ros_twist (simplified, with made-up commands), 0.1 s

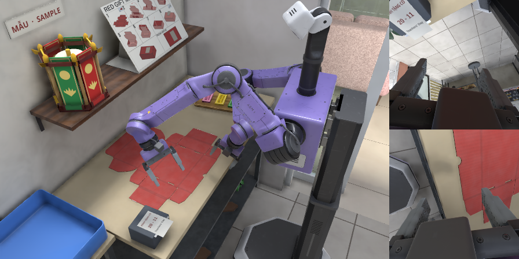R 336 89 899, 40 -3 -91, 91 -8 41, 94. L 421 397 1063, -52 9 -85, -58 -77 27, 94. Base. Camera -45 1104 1947, 35 -69 -63, -91 -42 -3

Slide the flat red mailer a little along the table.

right_twist: {linear: {x: 0.000, y: 0.000, z: 0.000}, angular: {x: 0.00, y: 0.00, z: 0.00}}
right_gripper: {position: 0.094}
left_twist: {linear: {x: 0.077, y: -0.248, z: -0.233}, angular: {x: -0.45, y: 0.42, z: -0.97}}
left_gripper: {position: 0.094}
cmd_vel: {linear: {x: 0.000, y: 0.000}, angular: {z: 0.00}}
